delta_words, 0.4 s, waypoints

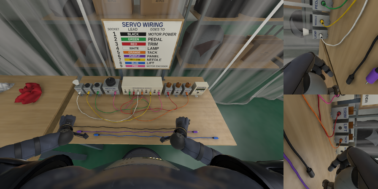R 293 638 201, 70 71 7, -5 -5 100, 11, tips 15 28 124, 15 65 126, 6 44 74, -10 40 66, -22 39 59. L -504 640 212, -71 71 4, -1 5 -100, 11, tips 15 -28 124, 15 -65 125, 6 -43 74, -10 -40 66, -21 -39 59. Base. Head 0 54. Camera 699, 0 81 58, 100 0 0

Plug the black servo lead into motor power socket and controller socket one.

R right 1 down 50 away 1 tipaway 0 open 1t500501500i501500500m500500500r500500500l500500500 L left 4 down 49 tipaway 0 close 1t500500500i500500500m500500500r500500500l500500499 B500500500
